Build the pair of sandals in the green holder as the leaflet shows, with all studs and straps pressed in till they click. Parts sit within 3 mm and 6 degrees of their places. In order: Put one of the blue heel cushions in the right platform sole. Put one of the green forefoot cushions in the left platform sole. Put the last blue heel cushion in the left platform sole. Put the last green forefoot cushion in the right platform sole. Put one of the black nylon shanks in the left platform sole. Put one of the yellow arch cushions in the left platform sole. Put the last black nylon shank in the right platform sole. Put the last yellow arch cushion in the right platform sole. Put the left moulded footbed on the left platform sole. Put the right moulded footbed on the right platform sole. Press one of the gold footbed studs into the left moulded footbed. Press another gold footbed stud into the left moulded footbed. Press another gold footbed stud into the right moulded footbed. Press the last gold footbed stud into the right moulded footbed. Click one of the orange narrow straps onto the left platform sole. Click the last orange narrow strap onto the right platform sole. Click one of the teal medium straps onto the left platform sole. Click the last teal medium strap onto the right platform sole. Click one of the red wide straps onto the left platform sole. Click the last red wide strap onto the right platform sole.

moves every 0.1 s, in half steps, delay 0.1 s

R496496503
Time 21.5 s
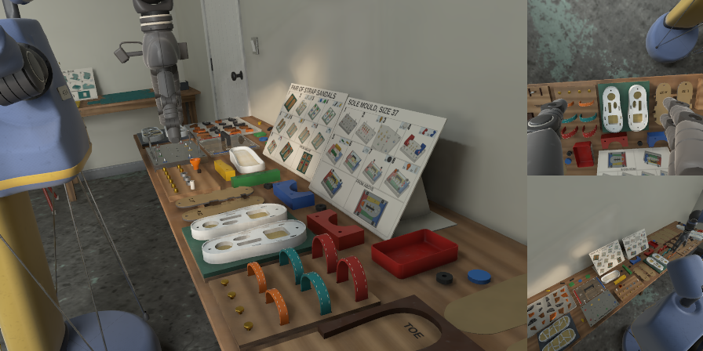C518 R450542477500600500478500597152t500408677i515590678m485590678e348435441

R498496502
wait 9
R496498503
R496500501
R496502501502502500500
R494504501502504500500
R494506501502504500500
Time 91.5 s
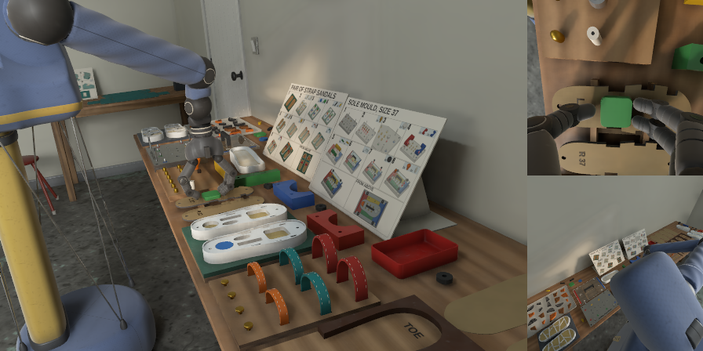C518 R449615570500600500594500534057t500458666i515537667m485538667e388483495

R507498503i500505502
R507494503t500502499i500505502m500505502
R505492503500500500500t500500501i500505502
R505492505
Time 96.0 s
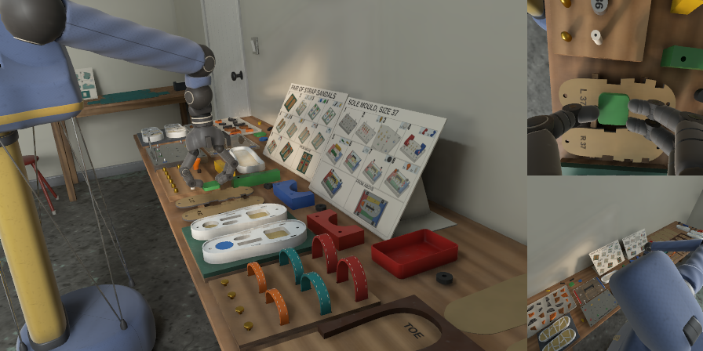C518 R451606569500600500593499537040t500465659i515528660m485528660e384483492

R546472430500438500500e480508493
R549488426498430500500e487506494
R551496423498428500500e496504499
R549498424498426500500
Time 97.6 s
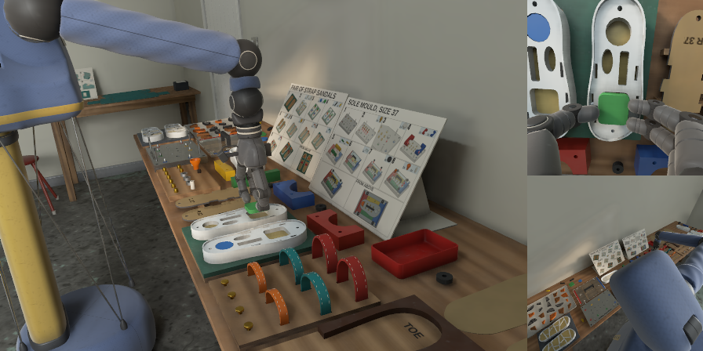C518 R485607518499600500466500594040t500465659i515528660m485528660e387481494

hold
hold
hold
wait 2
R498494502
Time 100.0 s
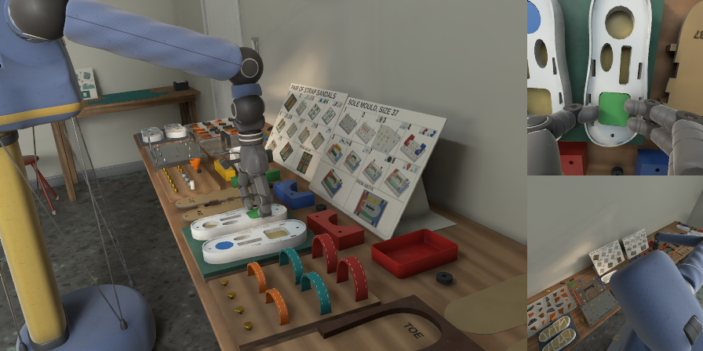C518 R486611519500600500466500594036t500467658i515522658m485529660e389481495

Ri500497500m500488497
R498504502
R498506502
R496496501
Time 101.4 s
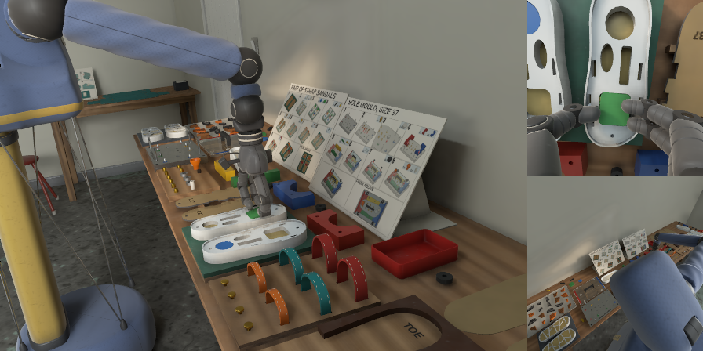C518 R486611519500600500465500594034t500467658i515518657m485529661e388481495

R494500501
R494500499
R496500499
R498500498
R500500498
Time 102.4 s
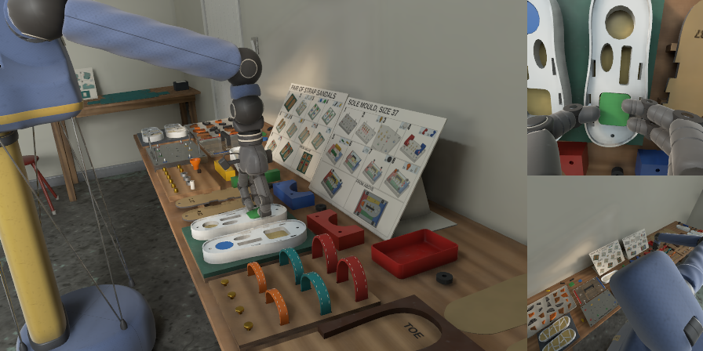C518 R486611519501600500466500594034t500467658i515518657m485529660e388481495

R496502501
R496504501
R496504501
hold
hold
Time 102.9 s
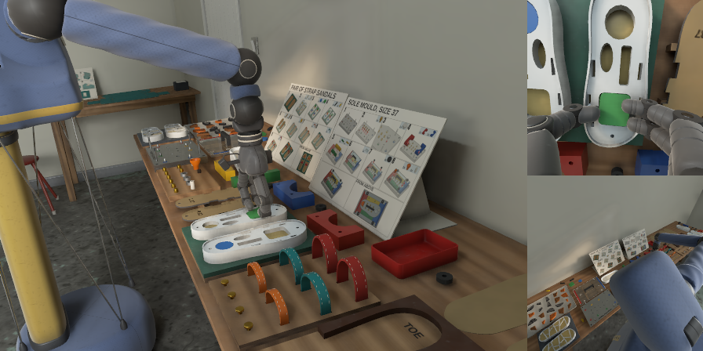C518 R486611519501600500466500594035t500467658i515518657m485529660e388481495

R496498501t500507497m500492498
R496494501t500502499m500497500
R496494501t500499501i500501500m500501500
Rt500498503i500503500m500502500
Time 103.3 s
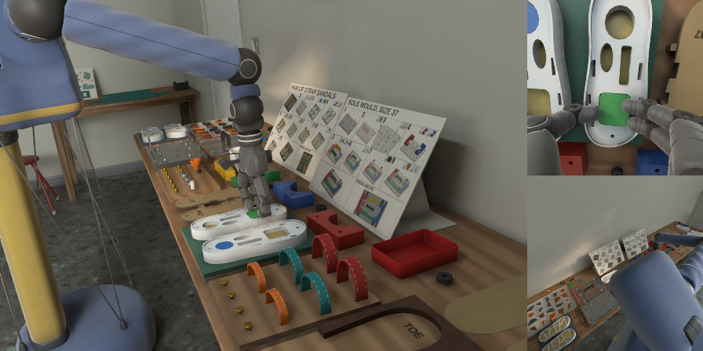C518 R486611519501600500466500594035t500467658i515518657m485529660e388481494

Rt500497507i500504500m500504500
Rt500499504i500504500
Rt500500499i500506501m500504501
Rt500501496i500506501
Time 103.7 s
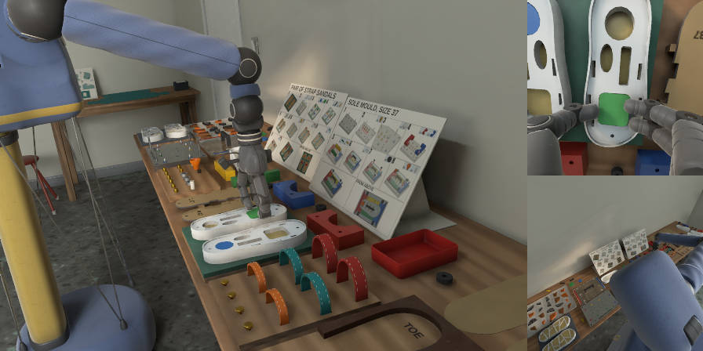C518 R485611519501600500466501594040t500464663i515522657m485532660e388481494

Rt500500497i500507501
Rt500500498i500509502
Rt500503499i500497502m500496499
Ri500497501
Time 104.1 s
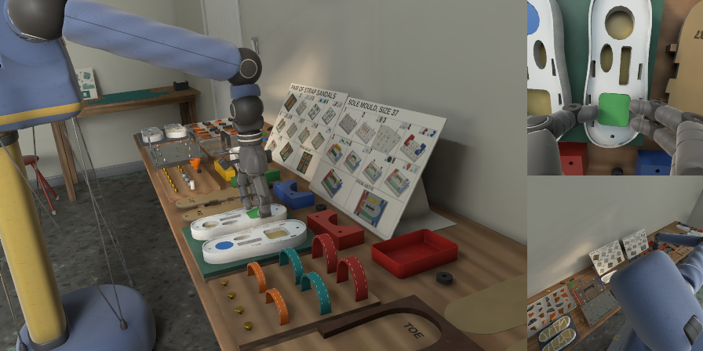C518 R486611519500600500466501594045t500465659i515531659m485534661e388481494

hold
Rt500497500i500495500m500495500
Ri500495500m500499500
hold
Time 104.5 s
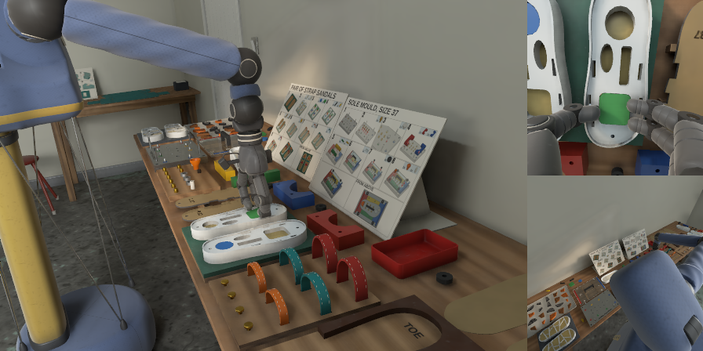C518 R486611519500600500466501594039t500466659i515525660m485529660e388481494

Ri500495500m500502500
Ri500495500
Ri500495500
Ri500495500
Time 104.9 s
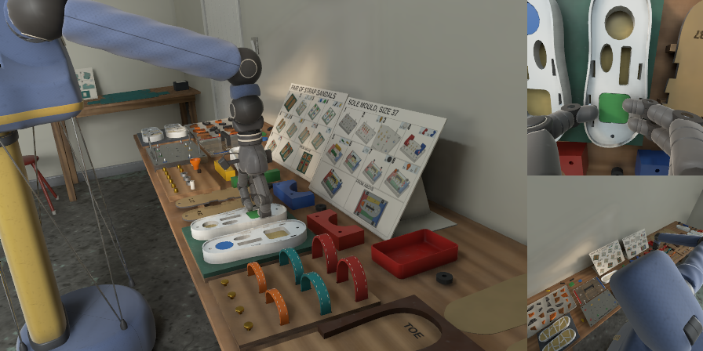C518 R486611519500600500466501594039t500464659i515519660m485531660e388481494

Ri500495500
Ri500495500
Ri500495500
Ri500495500
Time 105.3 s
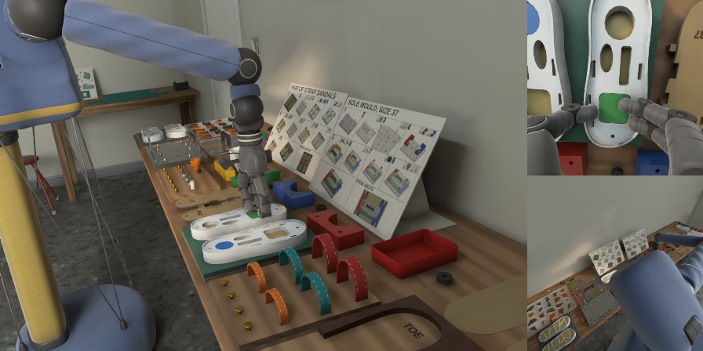C518 R486611519500600500466501594036t500463659i515513660m485531660e388481494

Ri500495500
Rt500500501i500498500m500499500
Rt500502499i500500499m500498499
Rt500503499i500498500m500496500
Rt500504499m500495500
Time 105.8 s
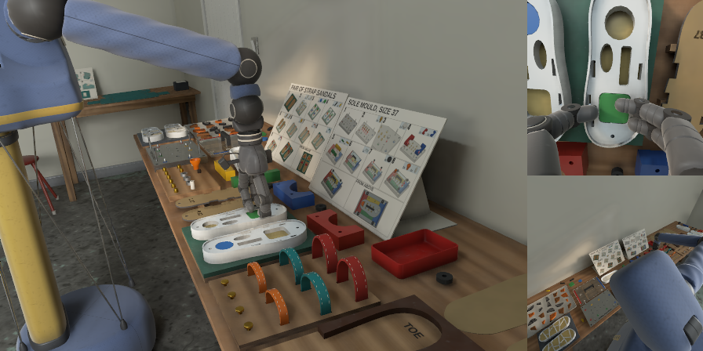C518 R486611519500600500466501594033t500464660i515509660m485530660e388481494

Rm500495500
Rm500495500
Rm500495500
Rm500495500
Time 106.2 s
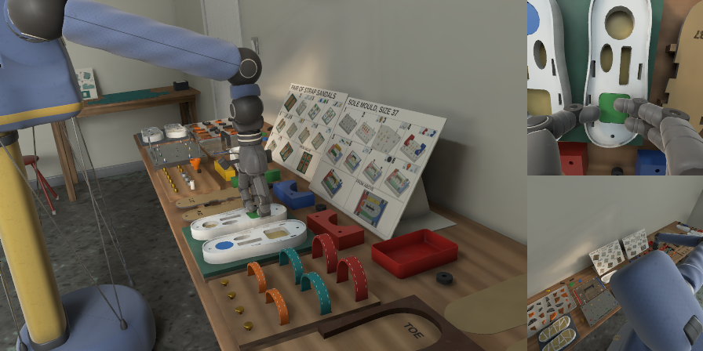C518 R486611519500600500466501594026t500467659i515507660m485525660e388481494

Rt500496501m500495500
Rt500495502m500495500
Rm500495500
Rm500495500
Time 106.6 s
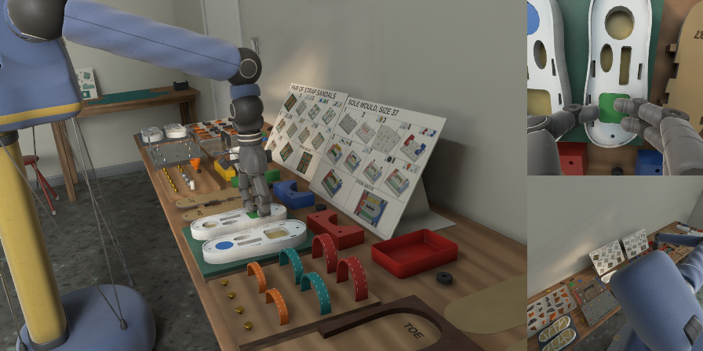C518 R486611519500600500466501594026t500465660i515507660m485519660e388481494

Rm500495500
Rm500495500
Rm500495500
Rm500495500
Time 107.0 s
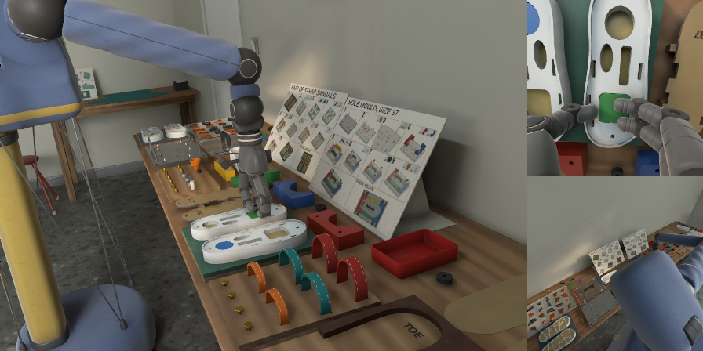C518 R486611519500600500466501594025t500463661i515507660m485513660e388481494

Rm500498500
Rt500502499i500498499m500500499
Rt500503498i500499500m500497500
Rt500504498
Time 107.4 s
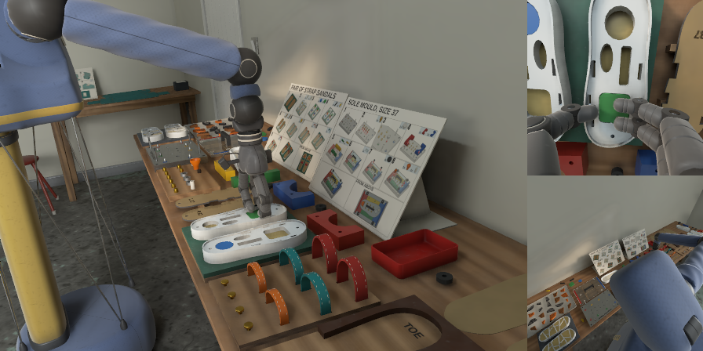C518 R486611519500600500466501594022t500464660i515506660m485509660e388481494

hold
Rm500499500
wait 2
Rt500496503
Rt500498502i500498499m500498499
Rt500500499i500501500m500501500
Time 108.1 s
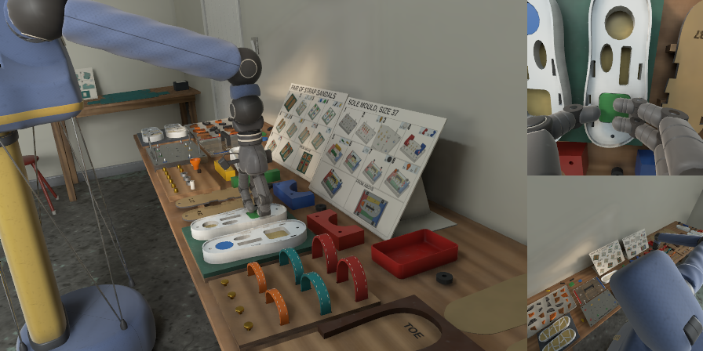C518 R486611519500600500466501594017t500466659i515506660m485506660e388481494

Rt500502498i500501500m500501500
Rm500501500
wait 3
Rt500497503i500499500m500499500
Rt500499502i500498499m500498499
Rt500502501i500496498m500496498
hold
Rt500503499
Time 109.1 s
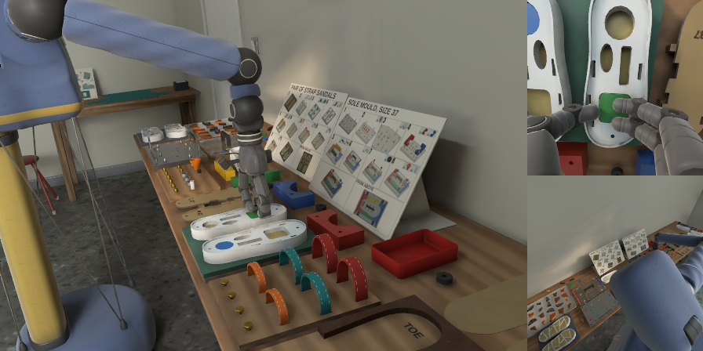C518 R486611519500600500466501594017t500465661i515505659m485505659e388481494

hold
Rt500501499
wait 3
R496494501
hold
R494496499
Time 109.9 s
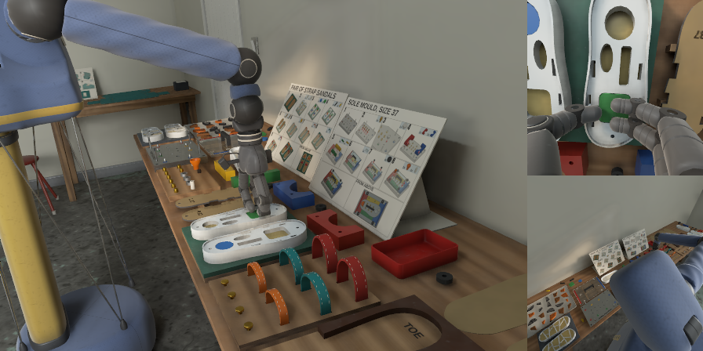C518 R485611519500600500466501594012t500469659i515503658m485503658e388481494

hold
R494498501
hold
R498498500
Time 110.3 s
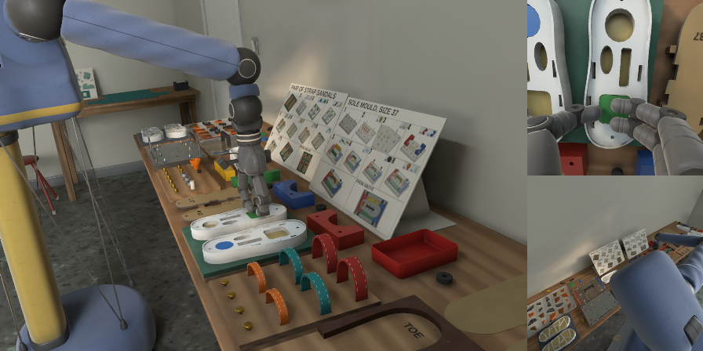C518 R485611519500600500466501594012t500469659i515503658m485503658e387481494

R500500502
hold
hold
hold
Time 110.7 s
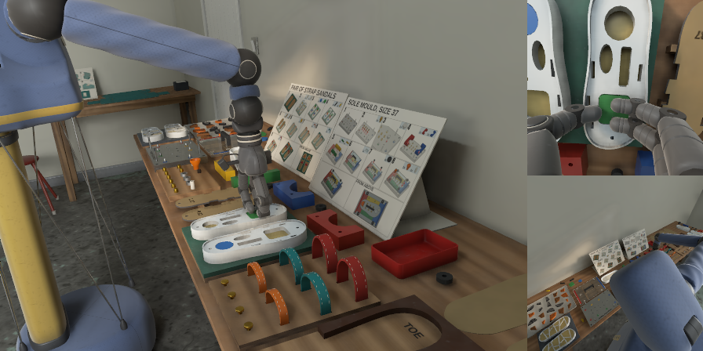C518 R485612519500600500466501594012t500469659i515503658m485503658e388481494

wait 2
Rt500499500i500503501m500503501
R498494500t500497500i500516503m500516503
Rt500496500i500528503m500528503
Rt500496500i500523501m500523501
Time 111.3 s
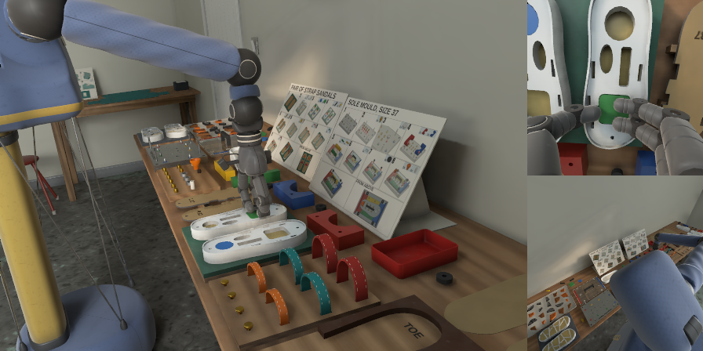C518 R485611519500600500466501594027t500466659i515516661m485516661e388481494

Ri500519500m500519500
hold
hold
hold
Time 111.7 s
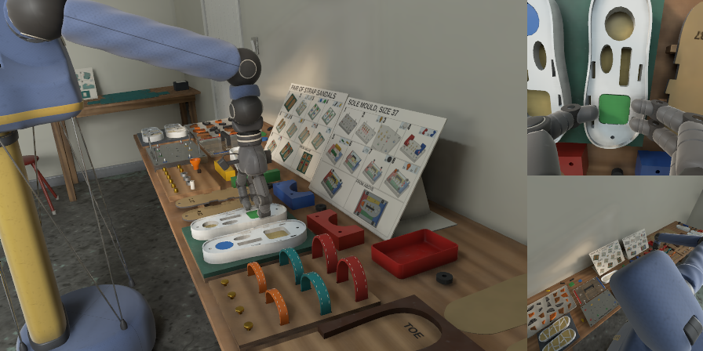C518 R485611519500600500466501594048t500464659i515534661m485534661e388481494

hold
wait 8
R496478501i500499500m500499500
R496458503t500503499i500498499m500498499
R497434507t500501500i500499500m500499500
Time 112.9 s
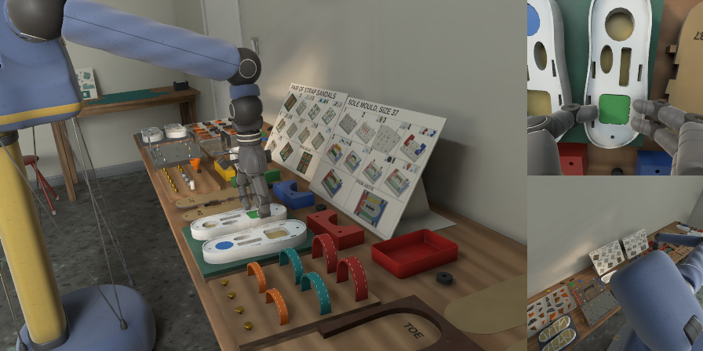C518 R485610519500600500466501594049t500464659i515535661m485535661e387481494

R497416515t500502500i500498500m500498500
R498406535500496502500t500500499i500499500m500499500
R498410557500490502500t500500499
R501428581498472502500e529502515
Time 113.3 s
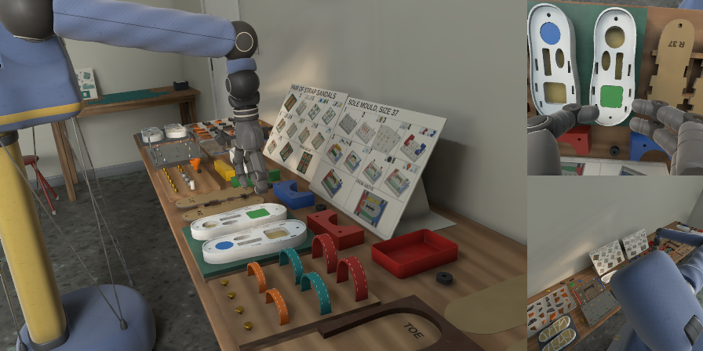C518 R485594522501600500465500594045t500465659i515533660m485533660e384480492

R502448599498454502500
R502470611500446502500i500501500m500501500
R499488614500444502500
R499494616500444502500
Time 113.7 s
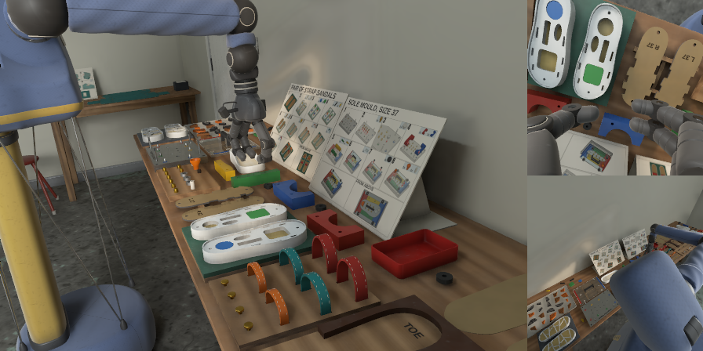C518 R485583541501600499440501580045t500465658i515533660m485533660e389480495

R499494616500444502500
R499496616500444502500t500500501
R499496614502444502500
R499496614502444500500
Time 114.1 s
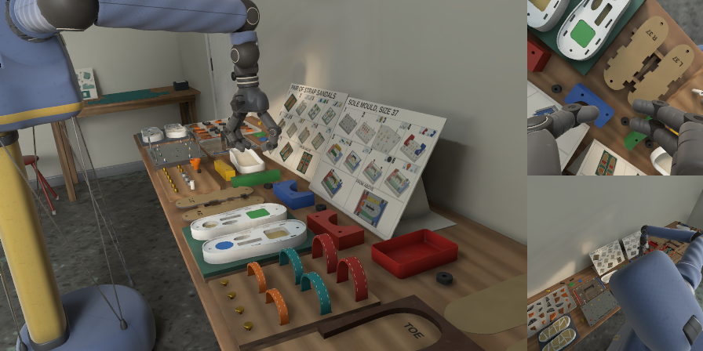C518 R486583566500600499413501549046t500465658i515534660m485534660e402478502

R499498614502444500500
R499498614500446500500
R499496614500446502500
R499496614500446502500e566482561
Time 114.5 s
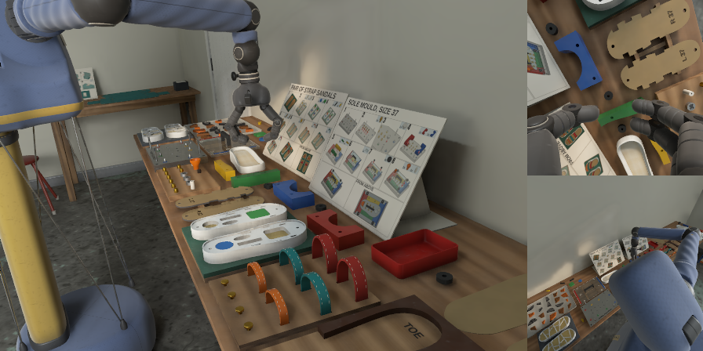C518 R486583593501600499400501505046t500465659i515534660m485534660e419477516

R499496614502444500500e565478563
R499496614502444500500e563482568
R497498614502446500500e565476577
R499496614500446500500e566474581
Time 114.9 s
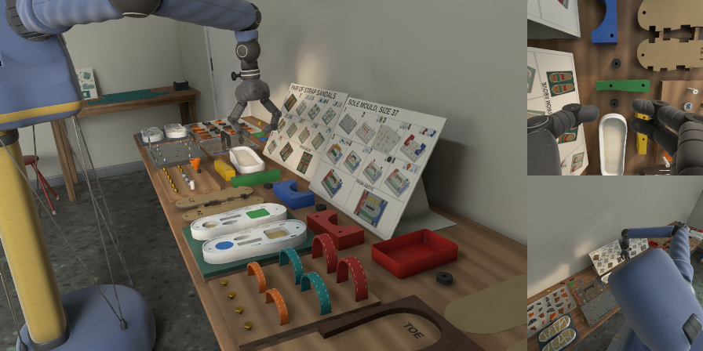C518 R486583614500600499405500469046t500465659i515534660m485534660e430473527

R501494614500444500500e562466584
R499498614502444502500e560468591
R499496614502446500500e553472588
R499494614502446500500
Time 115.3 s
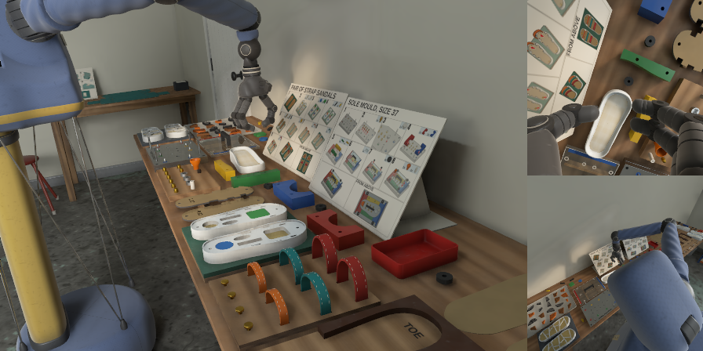C518 R486583638500600499425499433046t500465659i515534660m485534660e444466546

R498498612500444500500
R499496614500444500500
R499496614502446500500e541492598
R499496614502446500500e535486599
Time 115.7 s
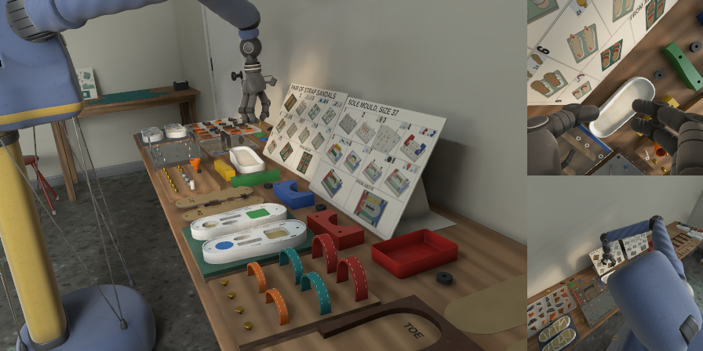C518 R486583662500600499458499409046t500465659i515534660m485534660e454462567

R499496614502446500500
R498498612500444500500
R501494614502444500500
R499496614502446500500
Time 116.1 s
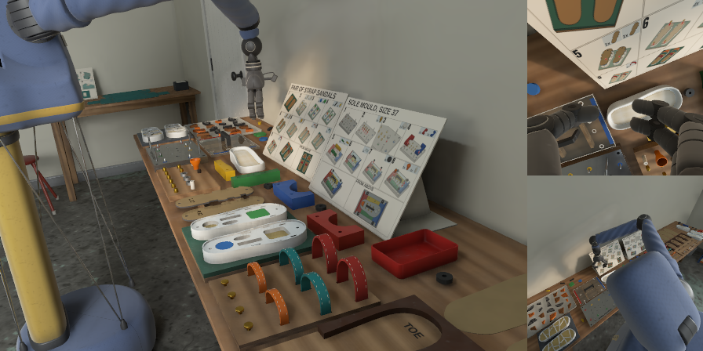C518 R486583687500600499498499400046t500465659i515534660m485534660e461459590

R498496612502446500500e514492609
R498498612500446498500
R499498614500446498500
R499500614502444500500
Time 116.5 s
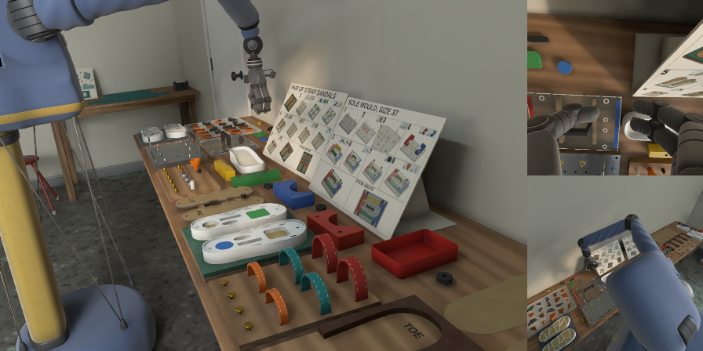C518 R487583711500600499538499407046t500465659i515534660m485534660e464457614

R498504612502444500500
R498518608502446500500
R499534604502448498500
R500556587502466498500
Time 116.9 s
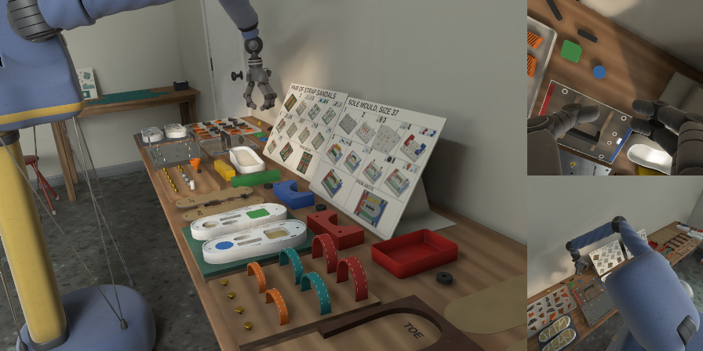C518 R487585735499600499572500431046t500465659i515534660m485534660e463457638

R499572569502486498500e491564581
R497578541e494572554
R497570519502500498500e497556529
R499550504e499540514
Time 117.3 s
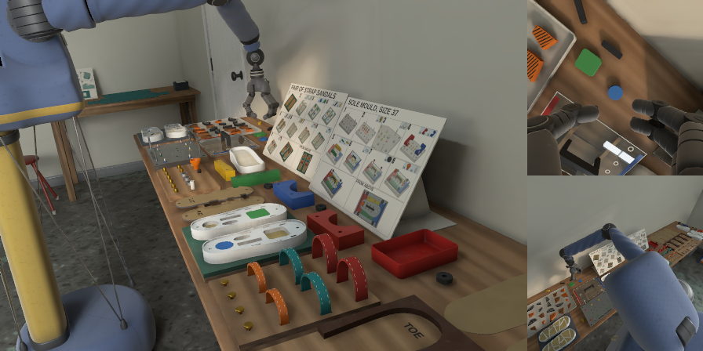C518 R487601751499600499582500443046t500465659i515534660m485534660e460470656

R496532499
R498514498
R498504498
hold
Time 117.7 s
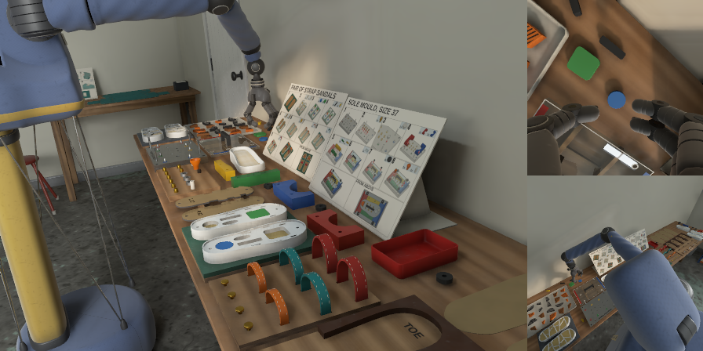C518 R487608751500600500582500443046t500465659i515534660m485534660e460473657

hold
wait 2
R498498498
hold
hold
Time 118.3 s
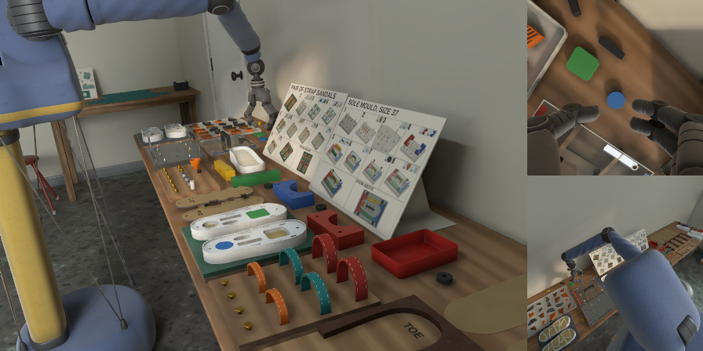C518 R487608751500600500582500443046t500465659i515534660m485534660e461473657

hold
R498514500
R498532498
R498544498
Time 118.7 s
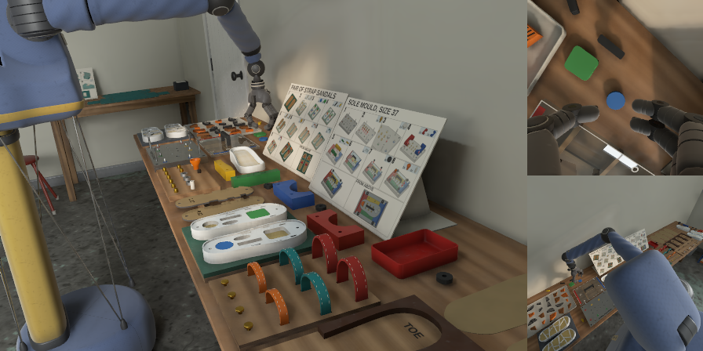C518 R487610750500600500582500443046t500465659i515534660m485534660e461473657

R500544498500500500500
R497538496
R498526498
R498512500
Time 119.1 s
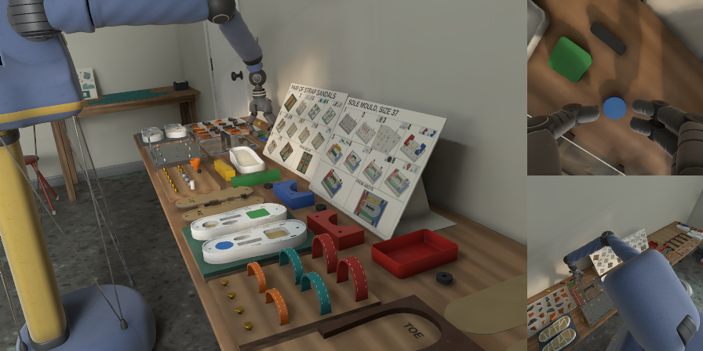C518 R488619750500600500582500443046t500465659i515534660m485534660e460480658

hold
hold
R496496501
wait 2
R498500500
R498504500
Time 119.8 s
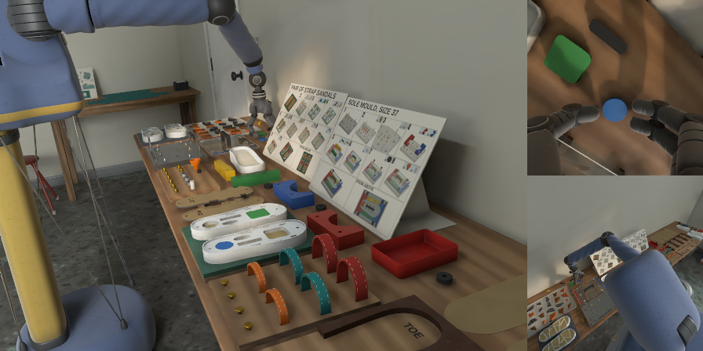C518 R487620750500600500582500443046t500465659i515534660m485534660e460481659

R498506500
R498504500
R498502500
R498502500
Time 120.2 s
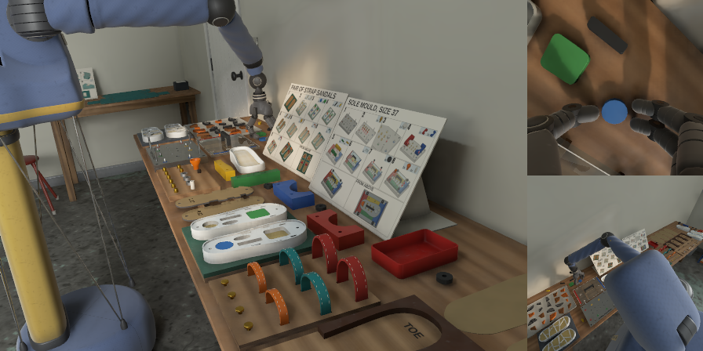C518 R488622750500600500582500443046t500465659i515534660m485534660e460482659

R498496500
hold
hold
hold
hold
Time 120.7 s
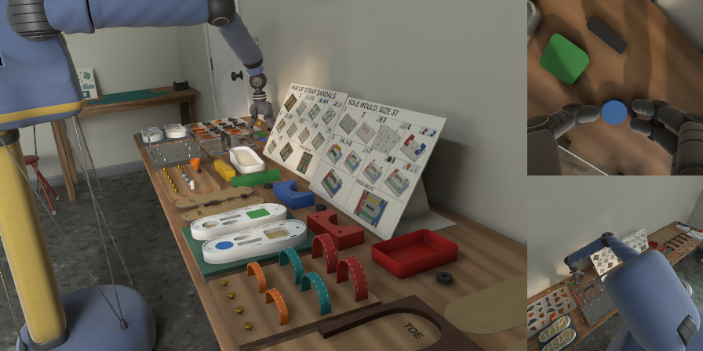C518 R488622750500600500582500443046t500465659i515534660m485534660e460482659

hold
R496490503t500503500i500496500m500496500
R498486502i500495500m500495500
R498488502t500504500i500495500m500495500
R496494501500500502500t500506500i500495500m500495500
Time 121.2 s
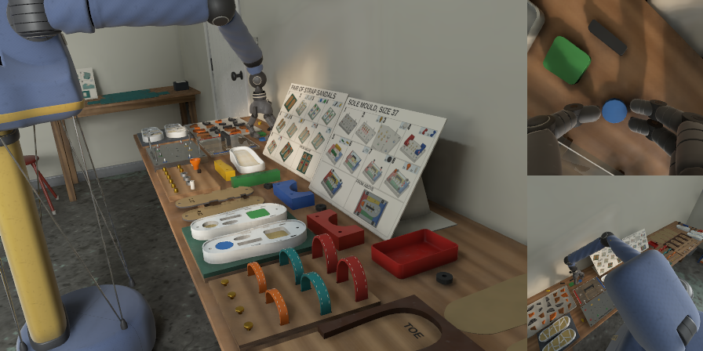C518 R488621750500600500582500443040t500467659i515530660m485530660e460481659

R496496501i500495500m500495500
Ri500495500m500495500
Rt500503500i500495500m500495500
Ri500495500m500495500
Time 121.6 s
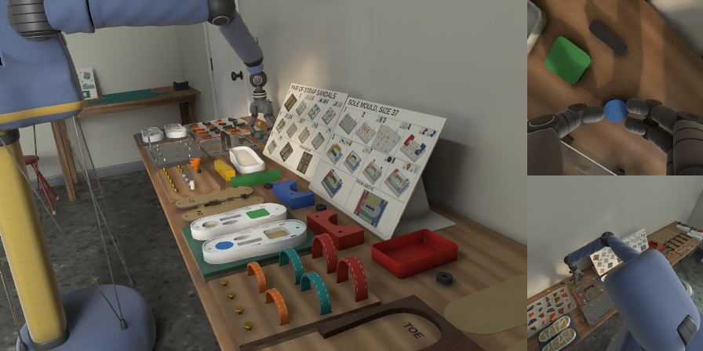C518 R488620750499600500582501443030t500472659i515525660m485525660e460481659

Rt500500498i500498499m500499499
Rt500504497i500496498m500496498
Rt500508495i500494496m500494496
hold
Rt500510496i500492497m500492497
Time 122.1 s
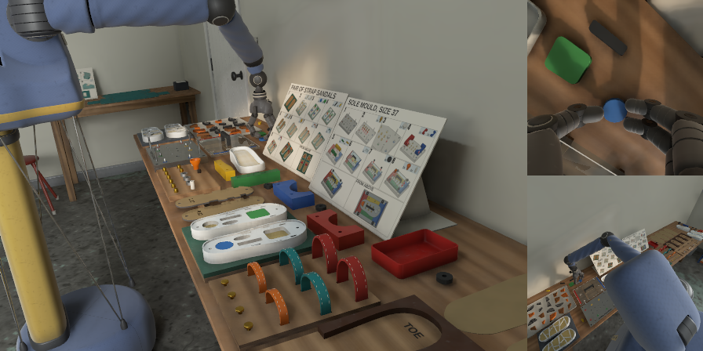C518 R488620750499600500582501443029t500472659i515524660m485524660e460481659

hold
R498494500
R498480500
R498462500
